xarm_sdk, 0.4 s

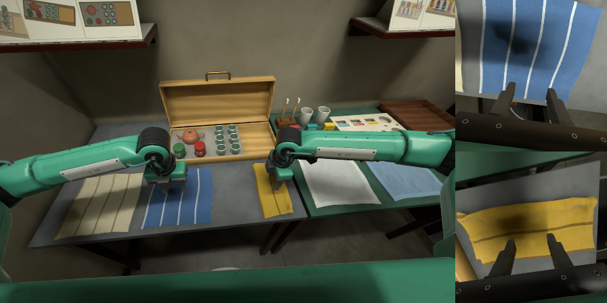R 475 -198 53, 0 0 -100, -100 -4 0, 50. L 425 158 109, -1 0 -100, 3 -100 0, 50. Base. Head -3 49. Camera 131 -4 624, 66 -3 -75, -5 -100 0
right.set_servo_cartesian([474.9, -198.0, 53.1, 180.0, -0.1, -87.4])
right.set_gripper_position(387)
left.set_servo_cartesian([425.4, 157.6, 109.2, -179.9, 0.5, 1.6])
left.set_gripper_position(385)
base.move(0.0, 0.0, 0.0)
head.move(-2.8, 48.6)

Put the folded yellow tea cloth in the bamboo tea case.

right.set_servo_cartesian([478.7, -201.5, 20.6, 179.9, -0.1, -87.3])
left.set_servo_cartesian([425.5, 157.5, 109.2, -179.9, 0.5, 1.6])
base.move(-0.1, 0.1, 0.0)
